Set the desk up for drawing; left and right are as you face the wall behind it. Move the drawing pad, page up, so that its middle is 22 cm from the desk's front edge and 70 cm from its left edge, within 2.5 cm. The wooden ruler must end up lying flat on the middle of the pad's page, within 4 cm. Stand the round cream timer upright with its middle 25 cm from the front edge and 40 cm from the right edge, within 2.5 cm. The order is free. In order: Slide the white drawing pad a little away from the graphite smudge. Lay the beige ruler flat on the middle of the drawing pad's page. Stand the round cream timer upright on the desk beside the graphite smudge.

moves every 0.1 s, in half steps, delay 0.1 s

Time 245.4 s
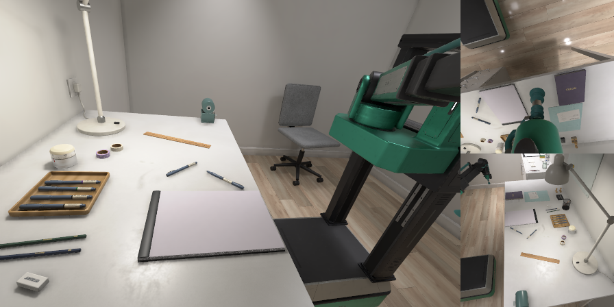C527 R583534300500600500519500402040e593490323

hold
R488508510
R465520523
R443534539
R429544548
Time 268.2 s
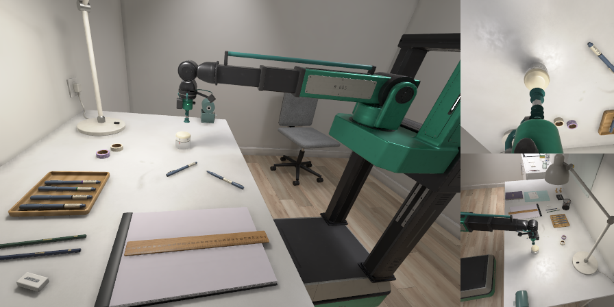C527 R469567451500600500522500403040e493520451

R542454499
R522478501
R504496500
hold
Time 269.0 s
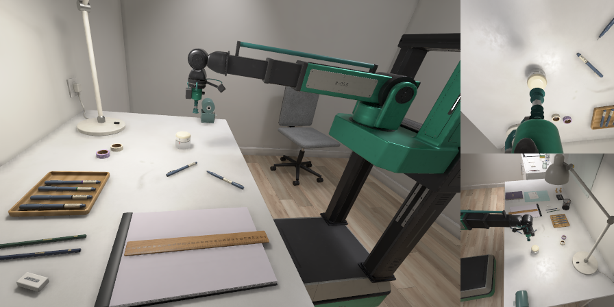C527 R476559451500600500522500403040e501511451

hold
hold
hold
hold
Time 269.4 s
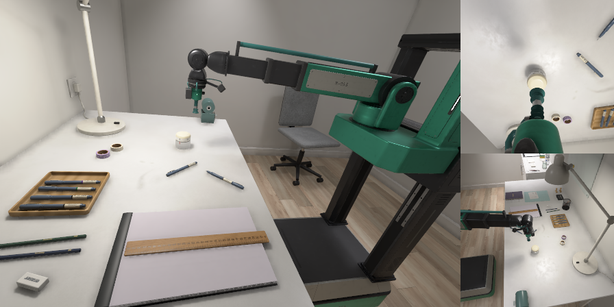C527 R476559451500600500522500403040e501511451

done
